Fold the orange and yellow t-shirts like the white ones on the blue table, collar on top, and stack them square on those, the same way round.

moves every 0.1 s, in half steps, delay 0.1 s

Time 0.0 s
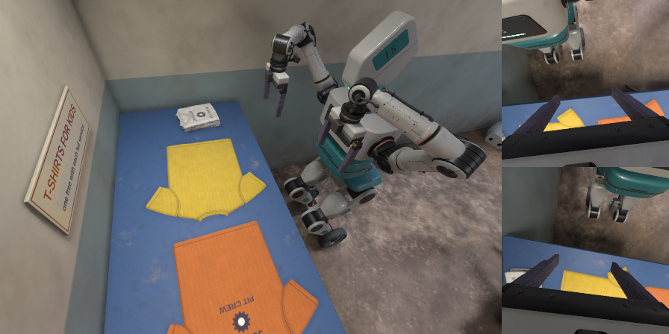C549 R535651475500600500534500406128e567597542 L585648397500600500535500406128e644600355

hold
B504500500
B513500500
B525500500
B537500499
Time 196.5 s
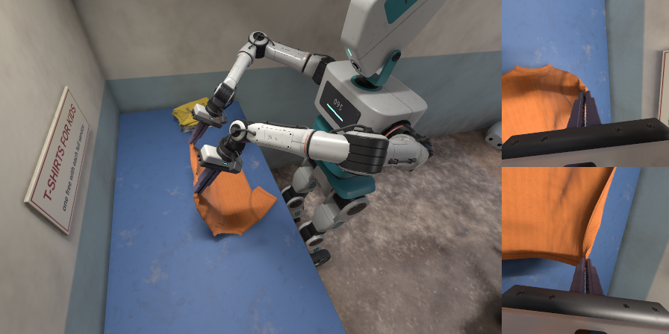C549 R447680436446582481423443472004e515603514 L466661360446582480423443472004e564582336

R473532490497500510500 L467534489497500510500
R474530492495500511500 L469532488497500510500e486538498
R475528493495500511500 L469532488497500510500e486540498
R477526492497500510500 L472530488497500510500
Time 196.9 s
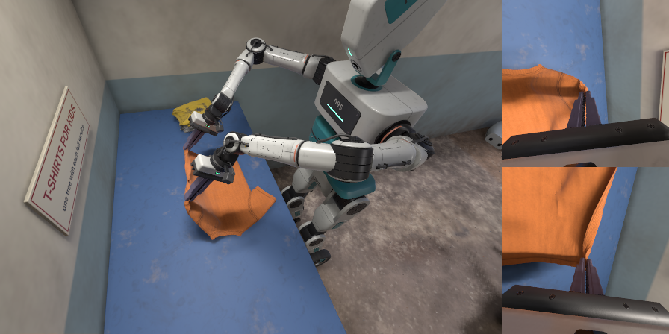C549 R442687434441578479427437473004e514607511 L460667357442579479426438473004e561587337

R480526493498500507500 L473528490497500510500
R482524493498500507500 L474528492497500510500
R482522493496500508500 L475528493498500507500e489534505
R484522495496500508500 L478526494498500507500e492542499
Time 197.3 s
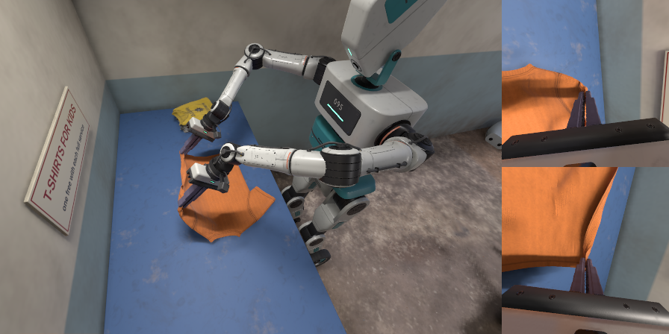C549 R437693432436574477431432475004e512613508 L454675355437574477431433475004e558596338

R484520495498500507500 L480524493498500507500
R486518495498500507500 L481522491498500507500
R489518495498500507500e499512491 L482520493498500507500
R489516498498500507500 L484520495498500507500
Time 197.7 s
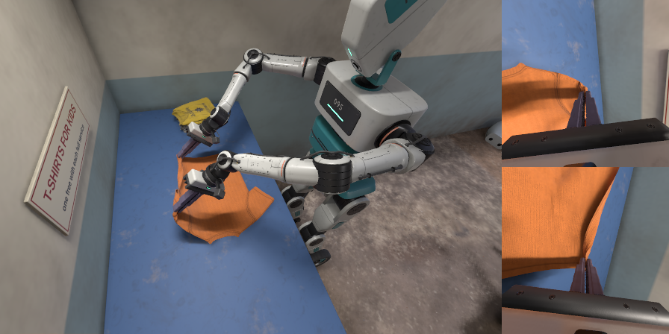C549 R434697431433571476434429476004e512616507 L450679353434571476434429476004e557601339

R490516497499500506500 L485518496498500507500
R490514497499500506500 L486518495499500506500
R490510497499500506500 L488514497499500506500
L493510498
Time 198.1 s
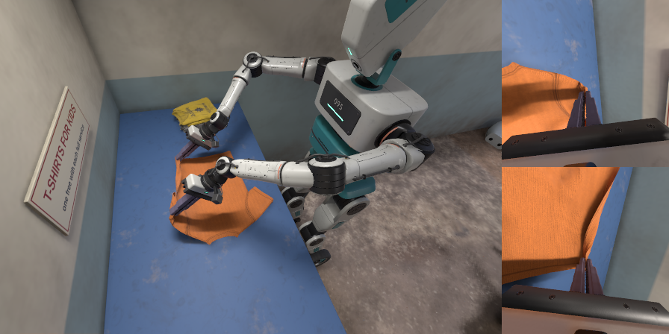C549 R432700431431567475437426477004e512619505 L446683352431567475437426477004e556606341

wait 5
R500500500
hold
R503500500 L503498500 B501500500
R506500501 L506498501 B503500500
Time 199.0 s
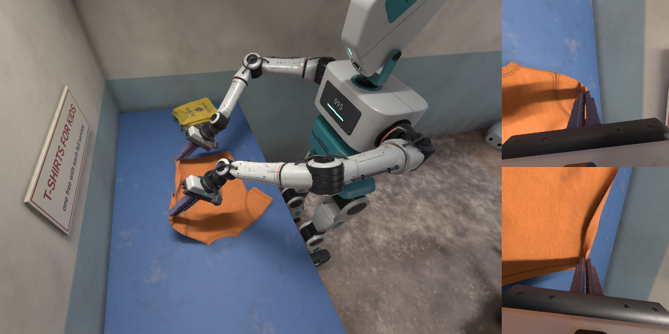C549 R432700431430567475437426477004e512620505 L446684352430567475437426477004e555607341

R508500504 L508500501 B505500500
R512502506 L512502503 B506500500
R516502505 L516500505 B508500500
R519500506 L519500506 B510500500
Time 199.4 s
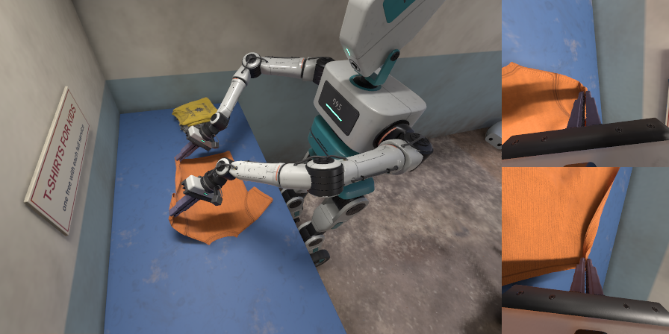C549 R432701431430567475437426477004e510620506 L446684352430567475437426477004e554606338

R520500507 L519502506 B512500500
R523500508 L523502508 B513500500
R526500508 L526500508 B514500500
R526500508 L527498510 B515500500
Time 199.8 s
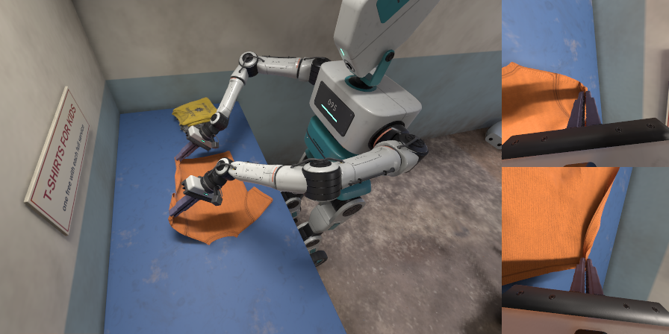C549 R432700431430567475437426477004e506620508 L446684352430567475437425477004e550604334

R527500510 L527500510e505484494 B515500500
R527500510 L529502509 B515500500
R529500509 L529500509 B516500500
R529500509 L529498509 B516500500
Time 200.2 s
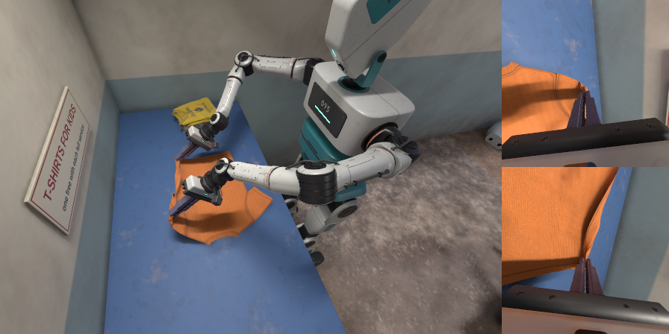C549 R432700431430567475437426477004e501621510 L446684352430567475438425477004e545601329

R527500510e506496515 L527502510 B515500500
R526500508e505494514 L526500508 B514500500
R523498508 L525500507 B513500499
R523502508 L522500506 B512500499
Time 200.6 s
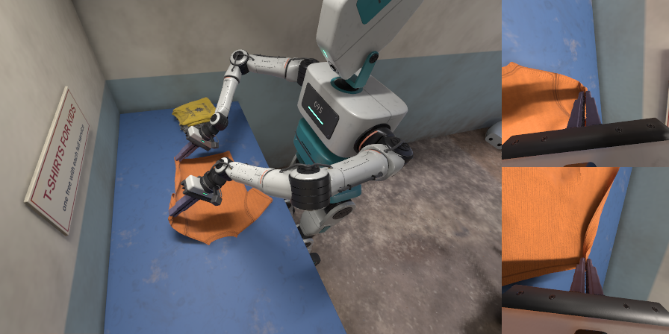C549 R431700431430567475437426477004e496620511 L446684352430567475438425477004e540600325

R520502507 L519498509499500498500 B511500500
R516500505 L516500505 B509500501
R512500503 L514500505 B507500500
R510500503 L511500502 B505500500
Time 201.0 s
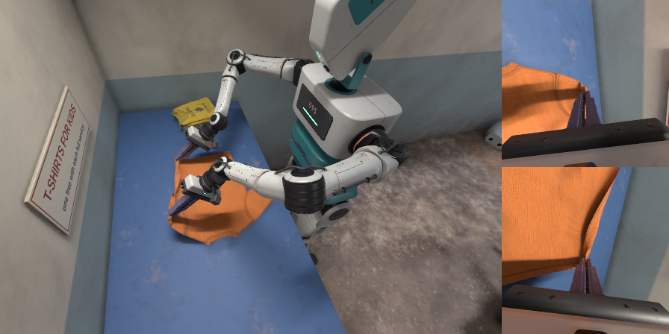C549 R431701430430567475437426477004e494621512 L445684352430567475437426477004e537600323

R507500502 L507500502 B504500500
hold
hold
hold
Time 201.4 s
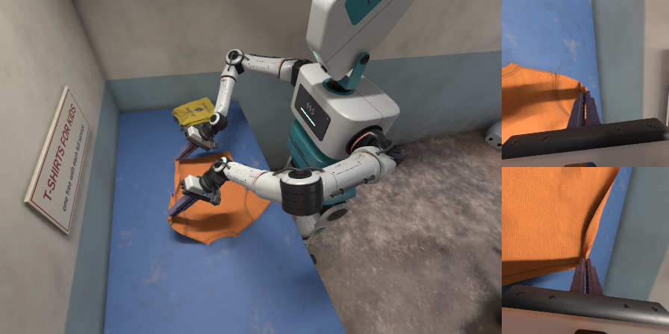C549 R431701430430567475437426477004e493621512 L445684352430567475437426477004e536599322

hold
R500502500500500497500 L504502502500500497500
R500504500502500493500 L508504504502500493500
R501506502504498492500 L512504506504498492500
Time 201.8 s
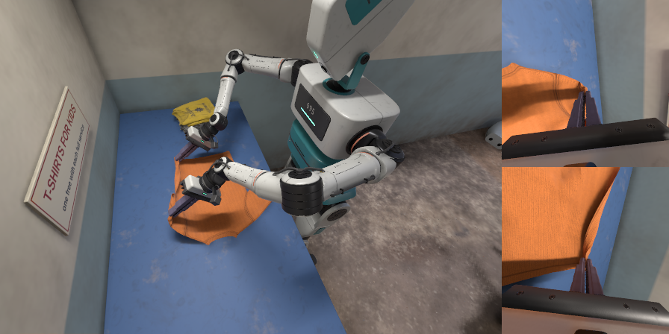C549 R431701431431568475436427477004e493620512 L446684352432568475436427477004e536599322

R501508502503498490500 L514504505504498492500
R501508502503500490500 L515506507505500489500
R501506502505500489500 L516506508503500488500
R501508502503498488500 L518506507503498488500
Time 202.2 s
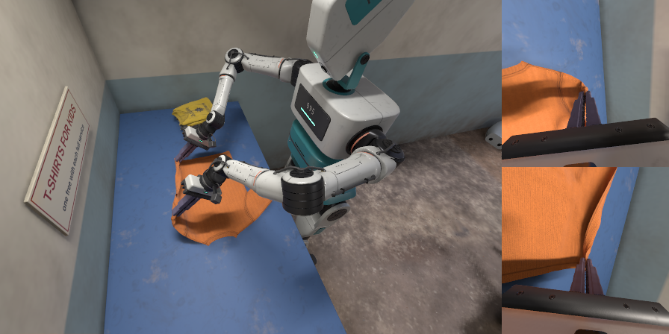C549 R431703431436574477431432474004e492618511 L449686354437574477431433474004e536598322

R502508503503498488500 L520508507505498486500
R502508503505498486500 L523508508505498486500
R502508503507498485500 L524506509505498486500
R502506503507498485500 L527506513507498485500
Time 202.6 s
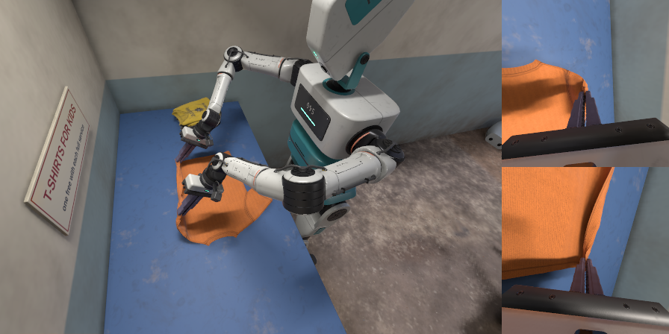C549 R432704432444580479425441471004e491615509 L454687356445581479425441471004e537597322

R503504500504500485500 L529508513507498485500e501490502
R504504502505500484500 L532506514505500484500
R504502502507500485500 L532506514505502484500
R507502502507500485500e491484481 L535506514507500482500
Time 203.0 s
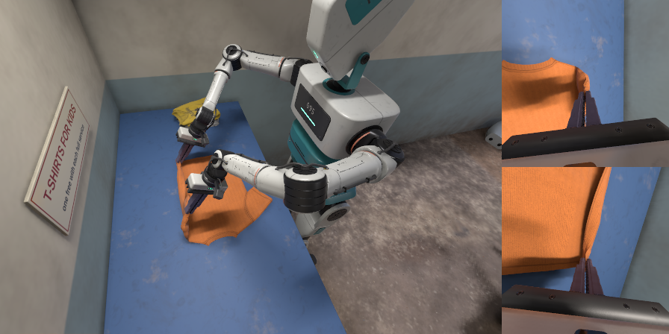C549 R432705432454587482419451468004e489613506 L460688359455587482419452468004e537596322

R508504504507500482500 L538506514507500482500
R508502504507500482500 L538506514507500482500
R508502501505500484500 L538508514507500482500
R507502502505500484500 L536512516505500484500
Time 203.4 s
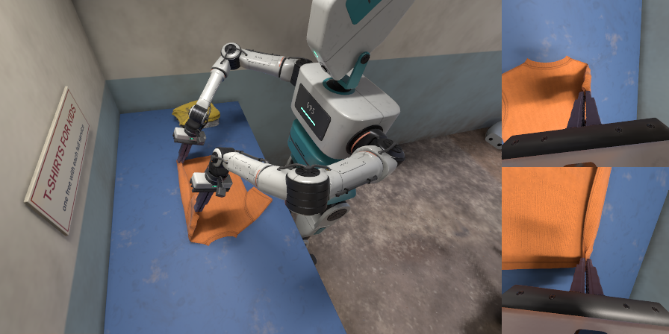C549 R434706433465593486414463466003e488611502 L468690362467593487413464466004e538596321

R508504504507500482500 L535518514505500484500
R508504504507500485500 L535522514507500482500
R508504501507500485500 L534524512507500482500
R507504502507500485500 L530524510507500485500
